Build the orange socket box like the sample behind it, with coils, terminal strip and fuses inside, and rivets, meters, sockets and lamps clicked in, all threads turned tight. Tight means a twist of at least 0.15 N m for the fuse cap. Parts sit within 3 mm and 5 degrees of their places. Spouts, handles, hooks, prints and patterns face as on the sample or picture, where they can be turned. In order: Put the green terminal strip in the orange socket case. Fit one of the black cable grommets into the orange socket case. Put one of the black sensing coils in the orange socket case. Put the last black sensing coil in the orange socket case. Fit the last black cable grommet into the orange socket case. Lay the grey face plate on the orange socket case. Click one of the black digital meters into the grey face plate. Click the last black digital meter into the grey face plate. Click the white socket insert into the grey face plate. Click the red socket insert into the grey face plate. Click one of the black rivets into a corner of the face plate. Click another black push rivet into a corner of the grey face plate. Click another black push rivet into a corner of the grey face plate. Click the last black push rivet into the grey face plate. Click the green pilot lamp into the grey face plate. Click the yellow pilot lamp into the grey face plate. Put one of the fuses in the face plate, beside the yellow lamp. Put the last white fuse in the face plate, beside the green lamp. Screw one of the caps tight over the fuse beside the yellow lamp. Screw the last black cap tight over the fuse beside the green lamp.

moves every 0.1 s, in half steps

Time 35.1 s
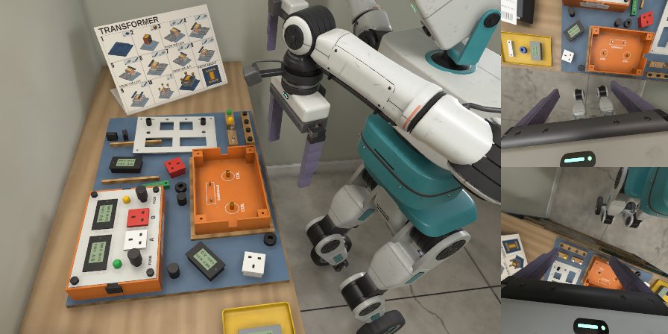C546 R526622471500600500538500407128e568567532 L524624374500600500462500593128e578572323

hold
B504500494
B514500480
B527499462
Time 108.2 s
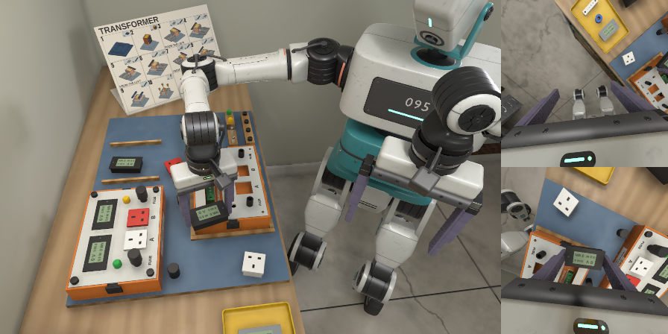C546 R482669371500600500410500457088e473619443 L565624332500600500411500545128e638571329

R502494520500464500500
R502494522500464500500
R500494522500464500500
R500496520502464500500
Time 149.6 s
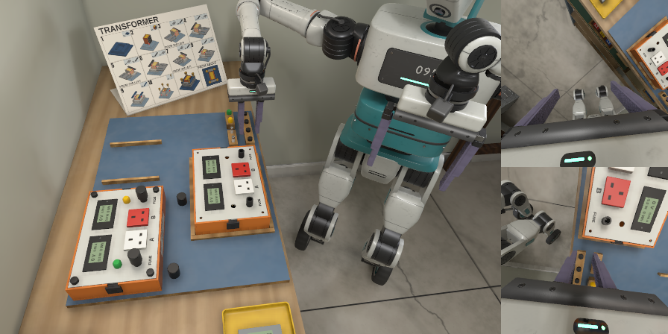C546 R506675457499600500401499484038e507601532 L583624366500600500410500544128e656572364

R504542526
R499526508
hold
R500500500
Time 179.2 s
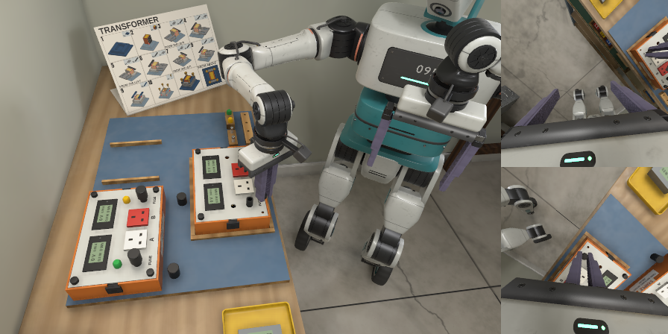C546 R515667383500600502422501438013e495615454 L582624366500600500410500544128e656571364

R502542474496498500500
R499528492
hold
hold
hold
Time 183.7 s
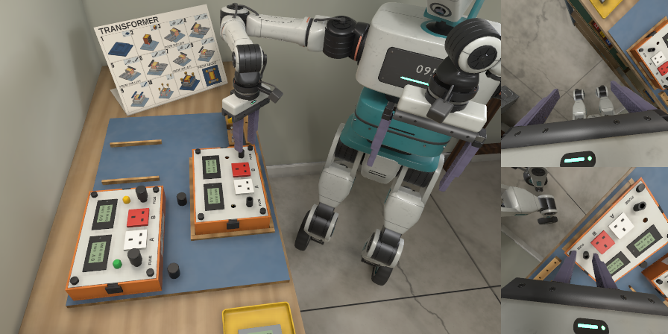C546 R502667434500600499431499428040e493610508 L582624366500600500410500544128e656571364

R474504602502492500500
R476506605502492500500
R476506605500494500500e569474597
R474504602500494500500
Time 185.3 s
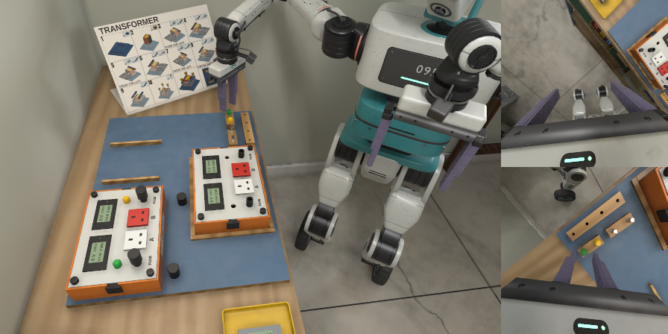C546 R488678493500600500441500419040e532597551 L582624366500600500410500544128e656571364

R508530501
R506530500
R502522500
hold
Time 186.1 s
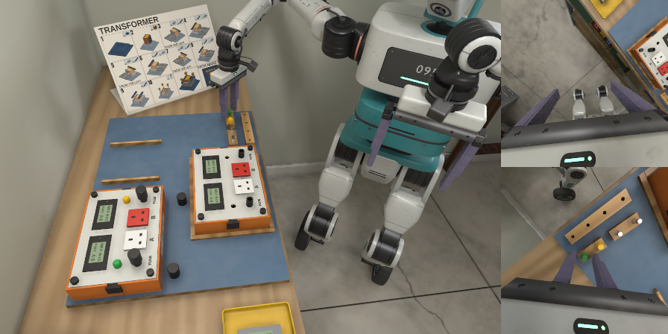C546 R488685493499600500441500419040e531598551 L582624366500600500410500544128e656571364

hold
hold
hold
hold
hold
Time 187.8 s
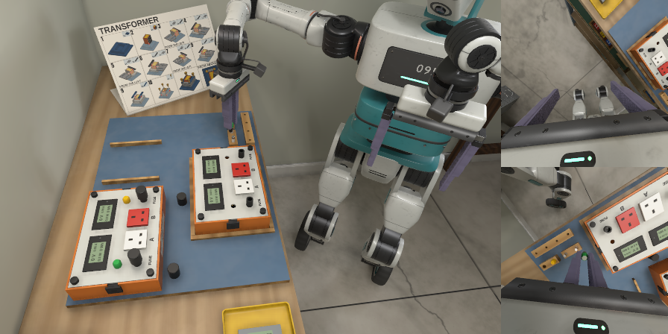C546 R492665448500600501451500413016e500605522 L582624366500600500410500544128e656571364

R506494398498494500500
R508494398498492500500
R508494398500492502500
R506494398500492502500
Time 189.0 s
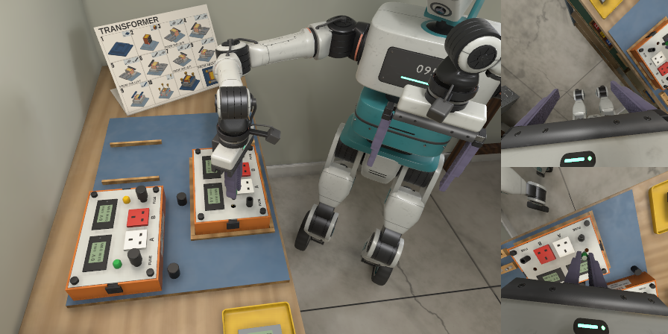C546 R496667386500600500464500407016e493616459 L583624366500600500410500544128e656571364

R499526492
R500508500500498500500
hold
hold
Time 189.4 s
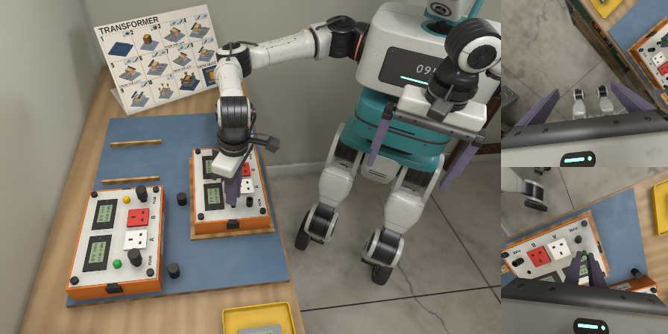C546 R496670385500600500465500406016e494618459 L582624366500600500410500544128e656571364

R500504500
R500510500
R500516502
R500520502
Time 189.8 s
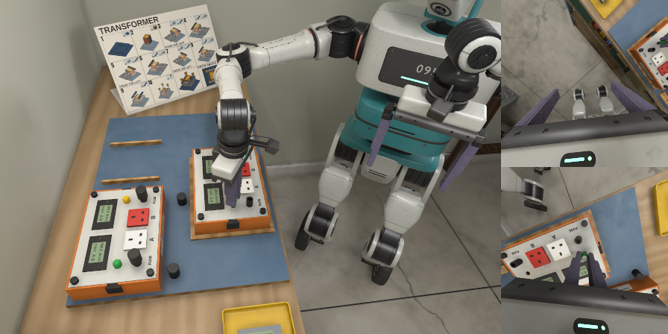C546 R496672385500600500465500406016e494618459 L582624366500600500410500544128e656571364

R500522500
R500522500
R500522500
R500524500
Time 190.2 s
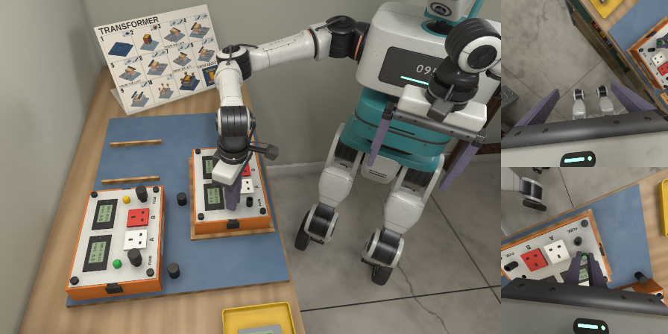C546 R496676385500600500464500407016e494620460 L583624367500600500410500544128e656571364

R500532500
R500534502
R500520502
R500506502
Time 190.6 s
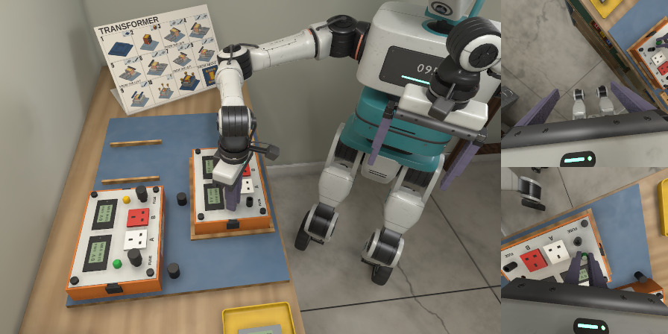C546 R496676385499600499464499407016e494620460 L583624367500600500410500544128e656571364

R500502500
hold
hold
hold
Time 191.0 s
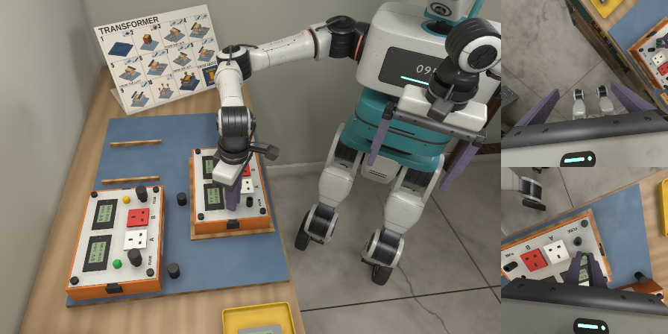C546 R496676385499600500465500406016e494620460 L583624366500600500410500544128e656571364

R500502500500502498512
hold
hold
hold
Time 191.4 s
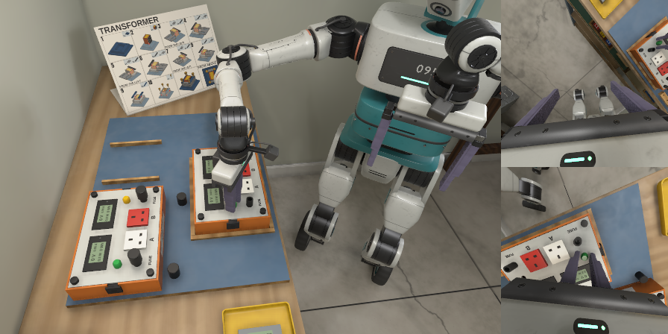C546 R496677385500600500464500407028e494620460 L582624366500600500410500544128e656571364

hold
hold
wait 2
R500478500
R500458506500498500511
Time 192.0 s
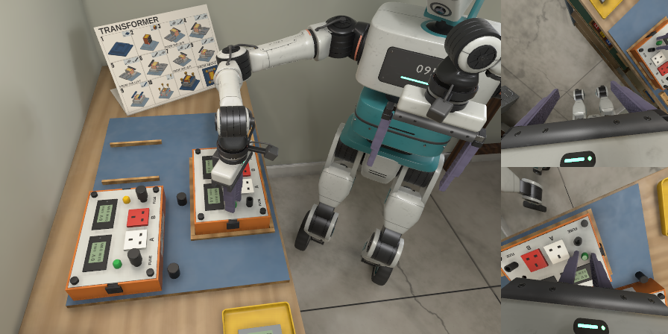C546 R496675385500600500464500407028e494619459 L582624366500600500410500544128e656571364

R497452534500496500500
R495458568500494500500
R493476588500494500500
R493496598502494500500
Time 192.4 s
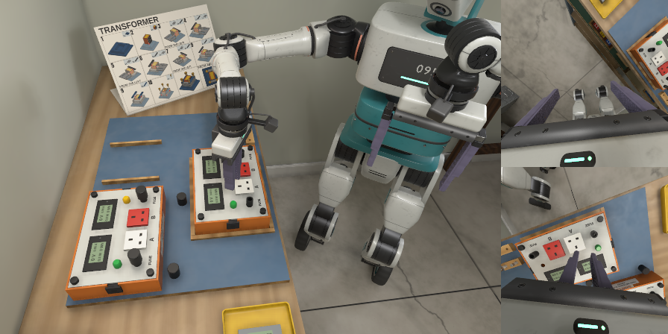C546 R495666398499600499468499405028e490616471 L582624367500600500410500544128e656571364

R493506600502492500500
R495506600500492498500
R495504600500492498500
R493504598502492498500
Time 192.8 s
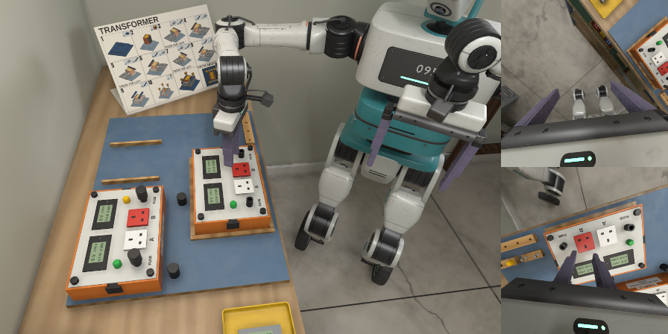C546 R494667420499600499473499404039e490613495 L582624366500600500410500544128e656571364

R493504598502492498500
R495504600502492500500
R495504600500494500500
R495504598500494498500e549468596
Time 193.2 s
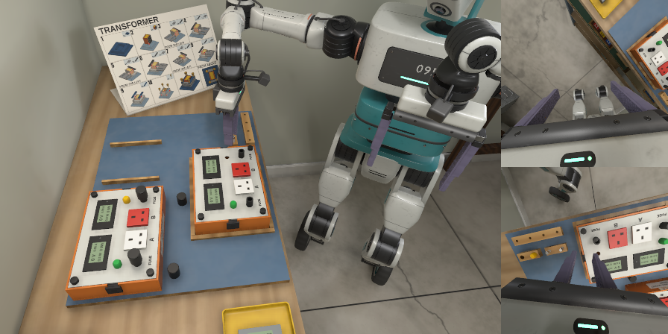C546 R492668442499600499479499402039e497606518 L582624366500600500410500544128e656571364

R493504598502492498500
R493502598502492500500
R495502600502492500500
R493506598500492500500
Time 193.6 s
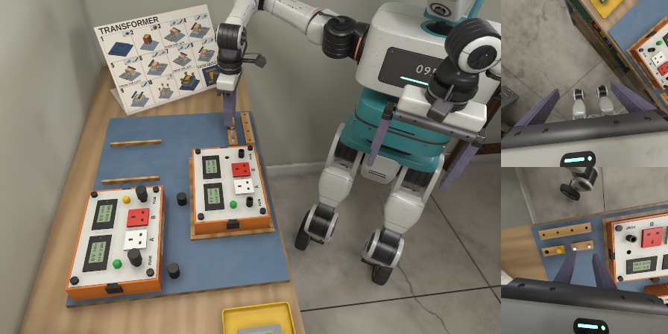C546 R491669465499600500485500401039e512599537 L582624366500600500410500544128e656571364

R493520588500494500500
R494532574502494500500e553490540
R496538548e529500520
R496538524
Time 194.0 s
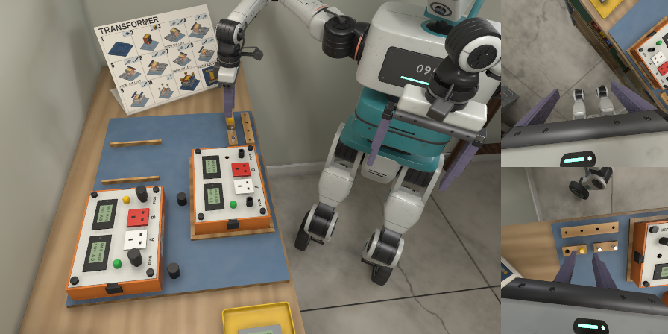C546 R489675480499600500489500401039e524596546 L582624367500600500410500544128e656571364

R499524508
R500508502
hold
hold
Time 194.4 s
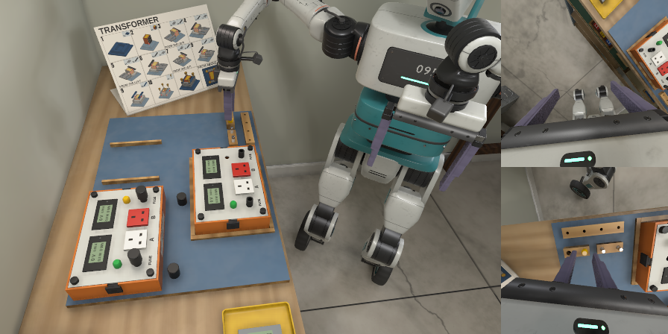C546 R489678482500600500489500401039e524596547 L583624366500600500410500544128e656571364

R504516500
R506530500
R504528500
R502520500
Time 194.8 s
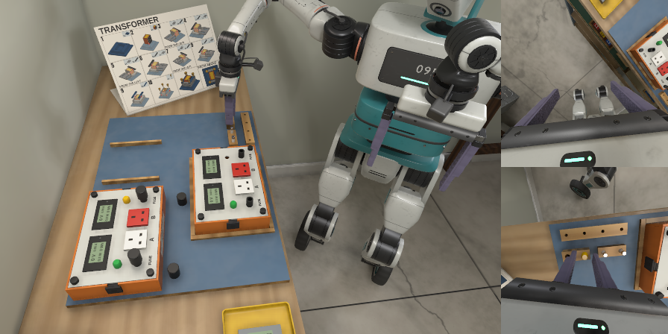C546 R490684482500600500489500401039e523596546 L582624366500600500410500544128e656571364

R500510500
hold
hold
R500500500500500500468
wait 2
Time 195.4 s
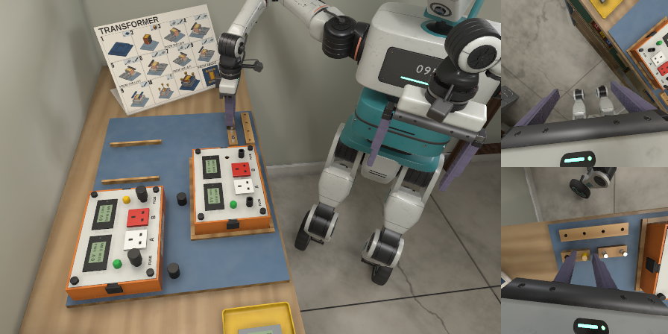C546 R490684482500600500489500401037e523596546 L582624366500600500410500544128e656571364

hold
hold
hold
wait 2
R500468500
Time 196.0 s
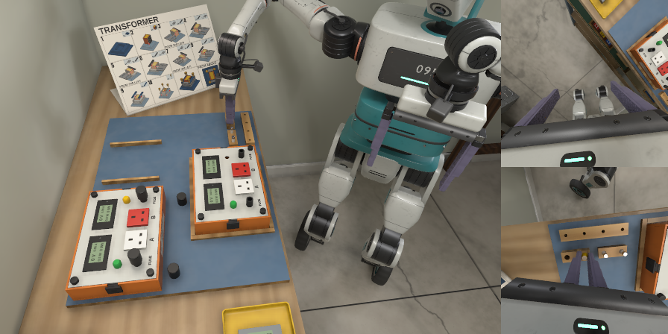C546 R490684482500600500489500401016e523596546 L582624366500600500410500544128e656571364

R500434496
R500422476e494504498
R500428452e466512477
R498450424500500498500e437518455
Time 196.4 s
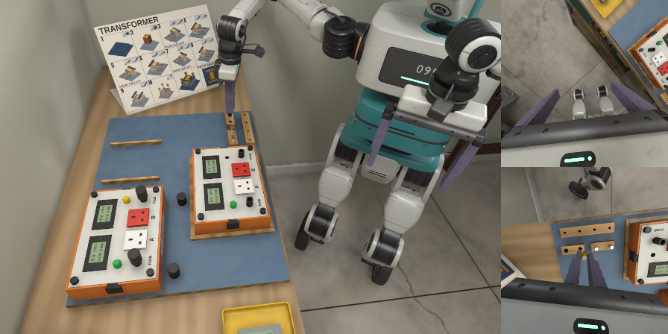C546 R490669476499600500489500401016e521596545 L583624367500600500410500544128e656571364

R499472404e421524436
R500482396e418528422
R498484396e424534416
R498484396
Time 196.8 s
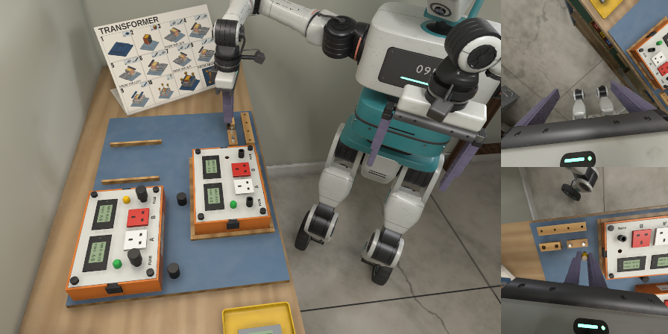C546 R490664454500600501489501401016e504603528 L582624366500600500410500544128e656571364

R498486396
R499504404
R500524418
R500538446
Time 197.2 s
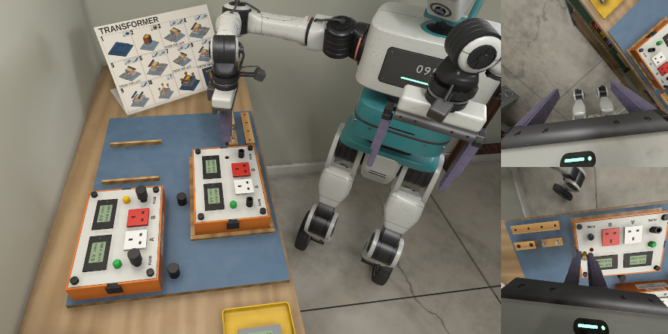C546 R490664433500600501489501401016e493610507 L582624366500600500410500544128e656571364

R498542476
R499526492
R500508498
hold
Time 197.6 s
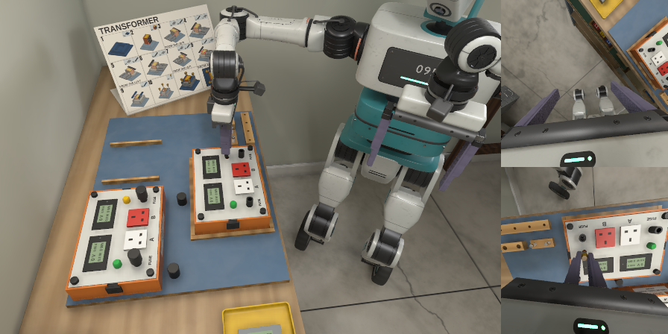C546 R490670430500600500489500401016e492612504 L582624366500600500410500544128e656571364

hold
R502504502
R502510500
R502516500
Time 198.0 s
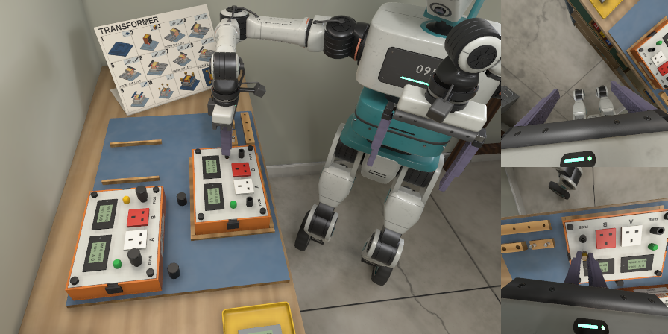C546 R490672430500600500489500401016e492612505 L582624366500600500410500544128e656571364

R500518500
R500520500
R500522500
R500524500
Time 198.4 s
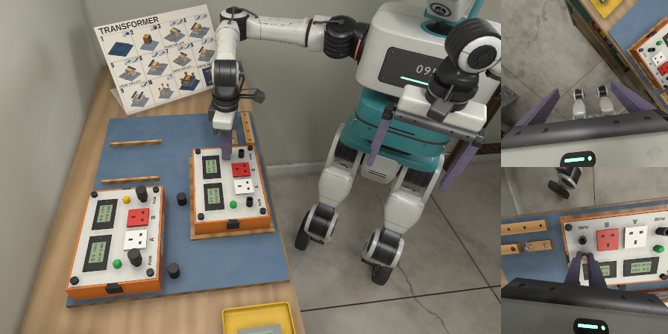C546 R490676430500600500489500401016e492613505 L583624366500600500410500544128e656571364

R500524500
R500530502
R500534502
R500518502
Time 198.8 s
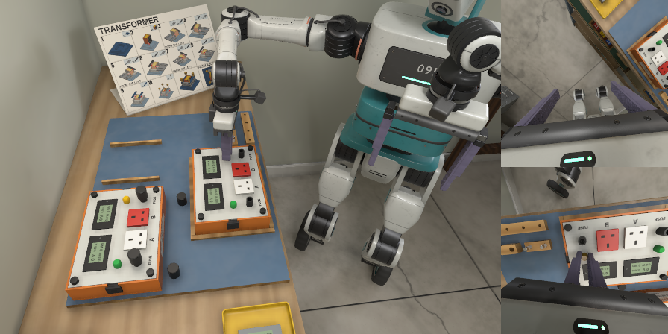C546 R490676430499600499489499401016e492612505 L583624367500600500410500544128e656571364

R500504502
R500502502
R500500502
hold
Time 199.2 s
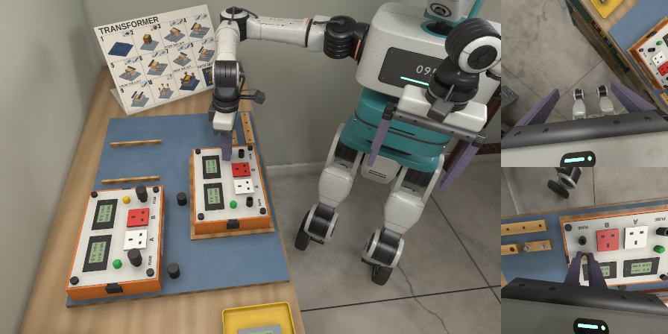C546 R490676430500600500489500401016e492613505 L583624366500600500410500544128e656571364

hold
R500500500500500500512
hold
hold
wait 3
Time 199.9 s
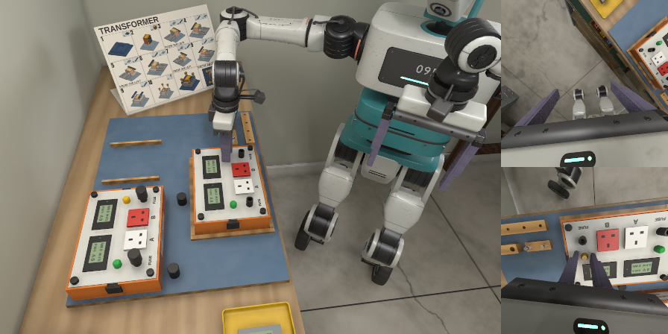C546 R490676430500600500489500401028e492613505 L582624366500600500410500544128e656571364

hold
hold
R500480500
R500458506500500500503
R501452534
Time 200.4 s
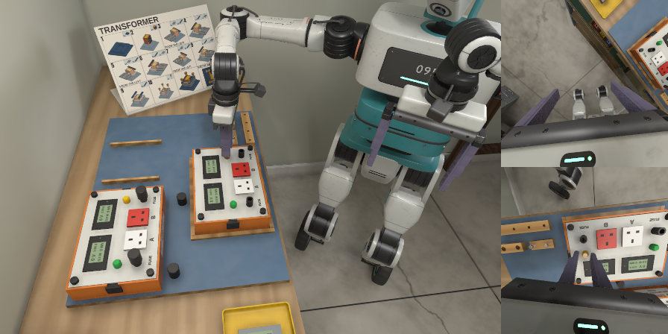C546 R490670431500600500490500401028e492612505 L582624366500600500410500544128e656571364

R503460564
R504480585
R503502592
R503512594e556462588
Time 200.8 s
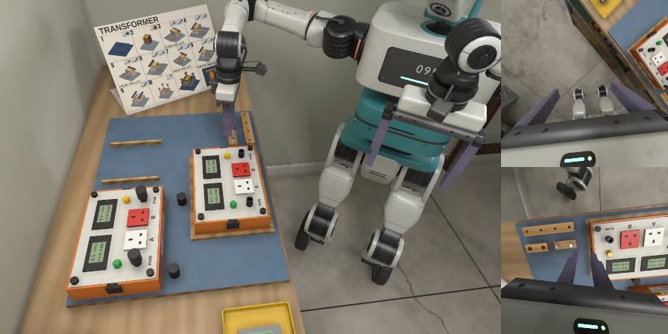C546 R491668450499600500489500401031e500604522 L582624366500600500410500544128e656571364

R503514592e562466583
R504524585e561468569
R503536572e552476552
R503540546
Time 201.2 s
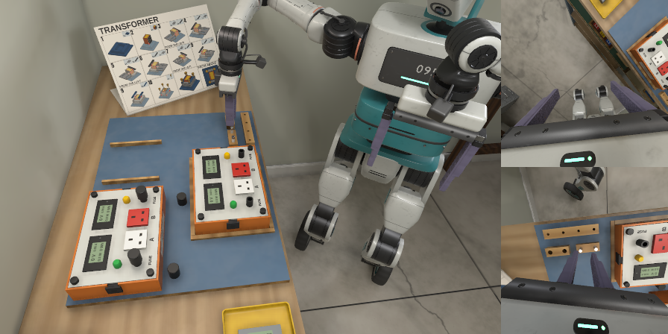C546 R491674468500600500489499401031e513597538 L583624367500600500410500544128e656571364

R500538522
R499524508
hold
R500500500
hold
R500502500
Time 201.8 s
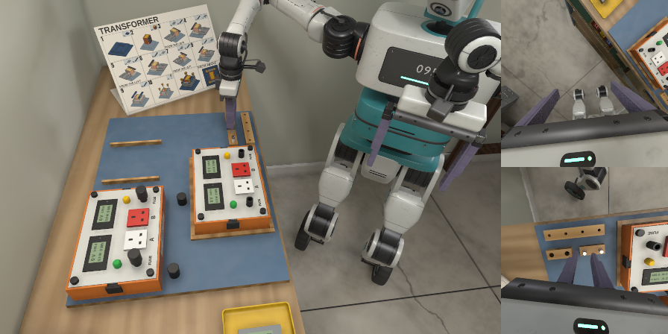C546 R491678469500600500490500401031e515596539 L582624366500600500410500544128e656571364

R502516500
R504532500
R502532500
R500522500
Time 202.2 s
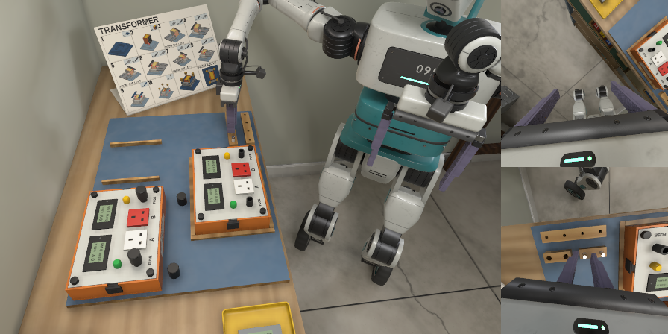C546 R492683469500600500490500401031e514596538 L582624366500600500410500544128e656571364

R500510500
hold
R500500500
R500500500500500500469
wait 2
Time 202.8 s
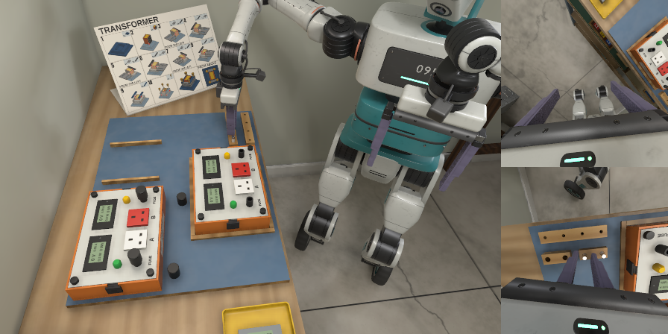C546 R492685469500600500489500401031e514596538 L582624366500600500410500544128e656571364

hold
hold
hold
hold
hold
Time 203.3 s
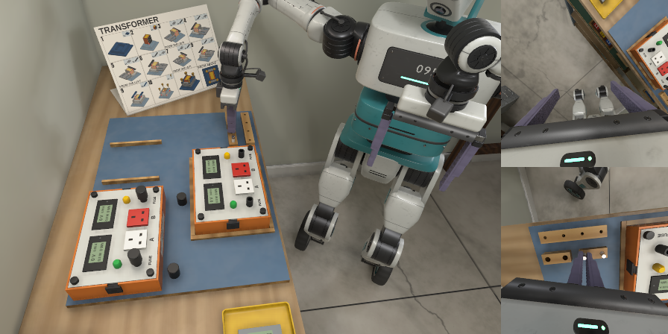C546 R492685469500600500489500401008e514596538 L582624366500600500410500544128e656571364

R500472500
R500440496
R506426476
R512424453e470522474
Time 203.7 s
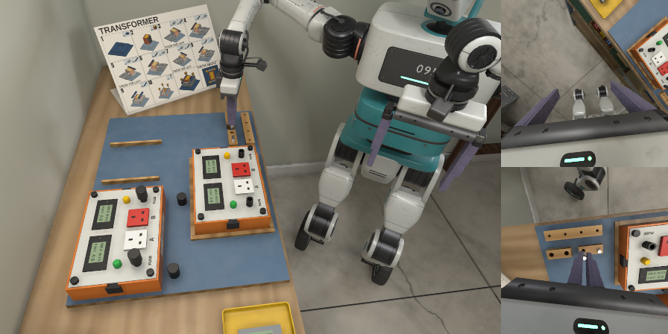C546 R492674467499600500489500401008e514596539 L583624367500600500410500544128e656571364

R515430429
R519438413
R521442409
R521450407
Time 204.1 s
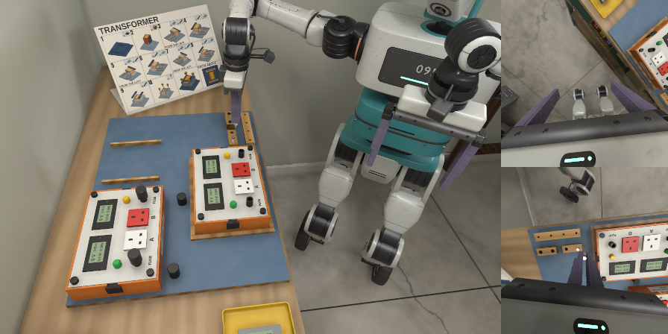C546 R496659450500600500489500401008e501603524 L582624366500600500410500544128e656571364

R519480407
R519514413
R512536443
R506544472
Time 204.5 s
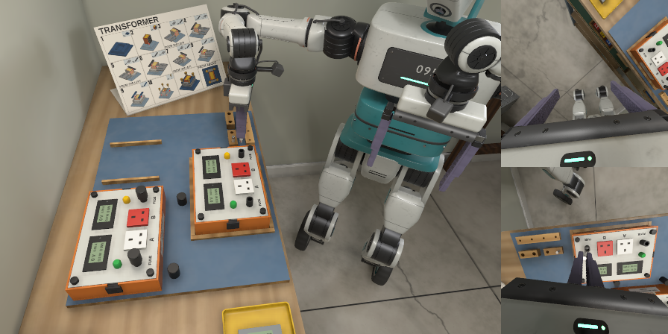C546 R500660432500600501489501401008e492611505 L582624366500600500410500544128e656571364

R503532490
R502516496
R500506500
hold
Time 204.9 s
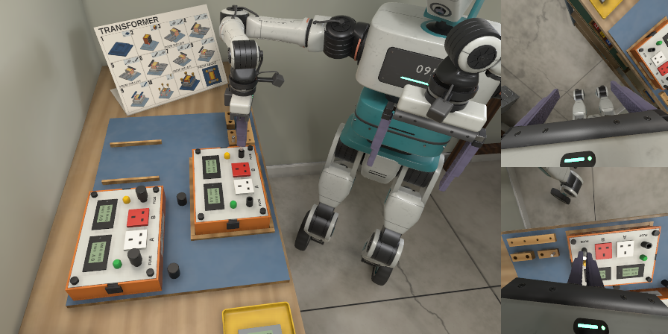C546 R500664431500600500489500401008e492612505 L582624366500600500410500544128e656571364

hold
hold
R500502500
R500504500
R500506500
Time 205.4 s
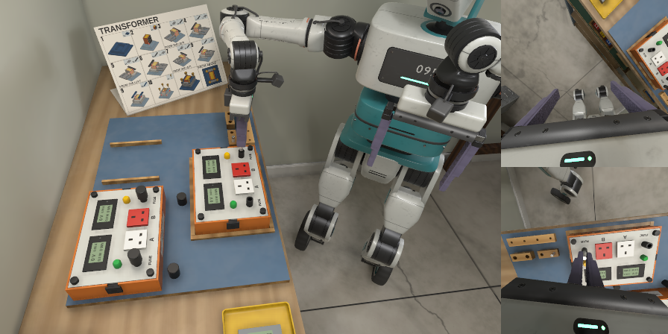C546 R500665431500600500489500401008e492612505 L582624366500600500410500544128e656571364

R500510500
R500512500
R500510500
R500510500
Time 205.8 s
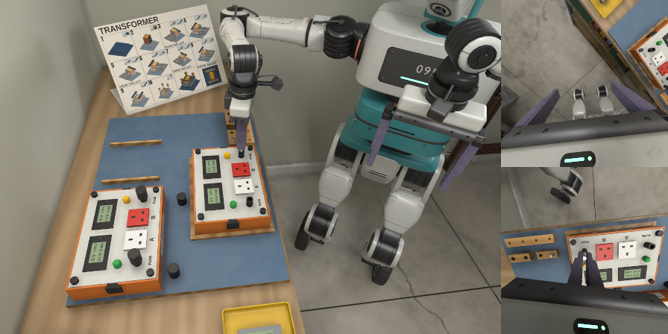C546 R500667431500600500489500401008e492612505 L582624366500600500410500544128e656571364

R500510500
R500512500
R500512500
R500510500
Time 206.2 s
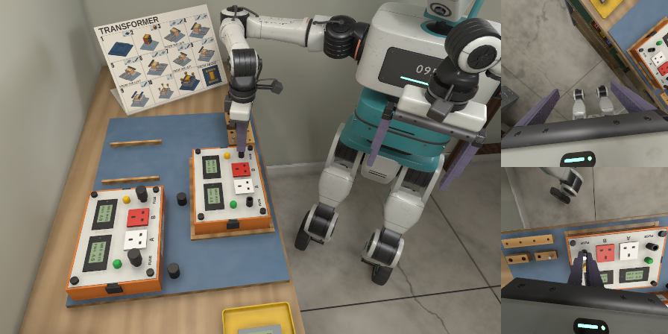C546 R500670431500600500489500401008e493612505 L582624366500600500410500544128e656571364

R500510500
R500510500
hold
hold
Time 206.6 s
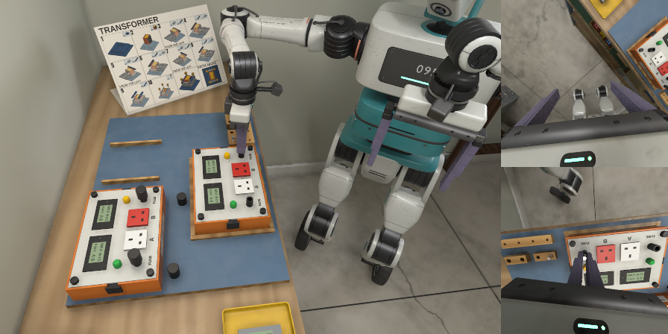C546 R500671431500600500489500401008e493612506 L583624366500600500410500544128e656571364

R500500500
hold
hold
hold
R500500500500500500512
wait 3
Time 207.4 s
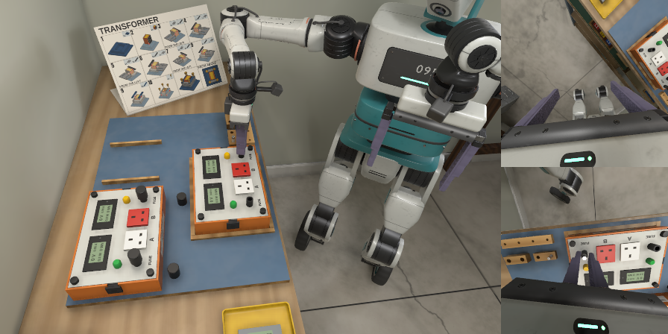C546 R500671431500600500489500401020e493612506 L582624366500600500410500544128e656571364

hold
hold
hold
hold
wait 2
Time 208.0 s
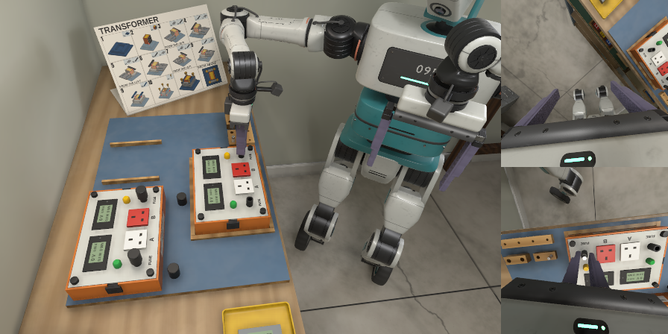C546 R500671431500600500489500401020e493612506 L582624366500600500410500544128e656571364

R500480500
R500460506500500500512
R492448531
R483450561
